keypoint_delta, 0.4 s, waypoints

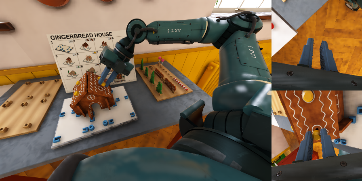R -124 218 284, -60 76 -23, 71 65 27, 17. L -500 74 -22, -1 100 0, 79 0 -61, 15. Base. Head -32 43. Camera 365, 0 68 73, 100 0 0

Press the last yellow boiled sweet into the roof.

R493507499505504501498498499 L500500500 B500500500
